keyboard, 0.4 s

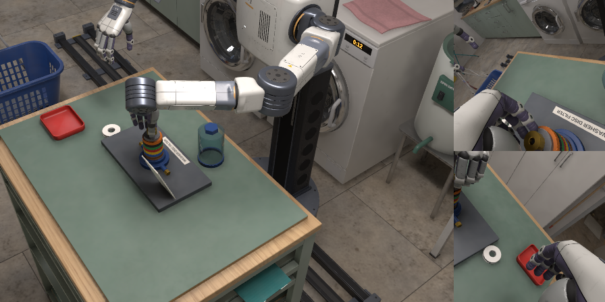R -286 907 1335, 0 100 0, -56 0 -83, 67, tips 15 6 124, 21 88 125, 4 88 125, -12 89 122, -28 91 109. L -170 966 1071, 0 100 -1, 12 -1 -99, 22, tips 14 -28 124, 21 -65 126, 4 -64 125, -13 -59 122, -27 -60 110. Base. Camera 2024, 2 70 72, 100 -3 0

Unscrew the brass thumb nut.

L> w1 q44 x16 thumb 2 -5 -1 index 0 3 -1 middle 0 1 0
